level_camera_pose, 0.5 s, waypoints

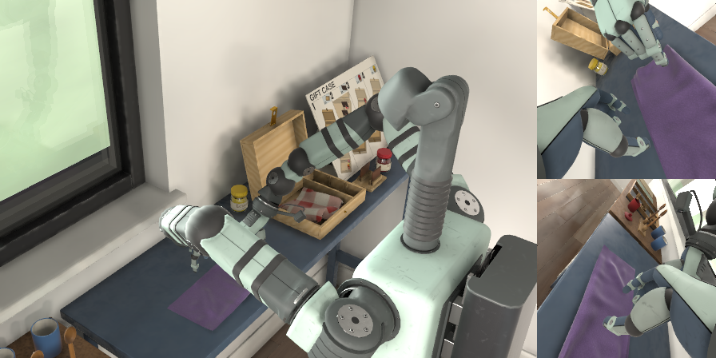R -22 1026 1266, -1 100 0, -81 -1 -59, 28, tips 13 11 104, 13 67 105, 6 37 62, -8 34 56. L -139 1036 1255, 0 100 -1, -34 -1 -94, 28, tips 12 -11 105, 13 -67 106, 5 -36 62, -9 -34 55. Base. Camera 1119, 1 54 84, 100 -2 0
R494757567499600500419499441028t500500500i500500500m500500500r500500500 L465759564500600499466499406028t500500500i500500500m500500500r500500500 B500500500

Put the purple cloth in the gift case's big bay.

R489759559500600499440499420028t500501500i500499500 L471761572501600499440500420028i500501500r500500499
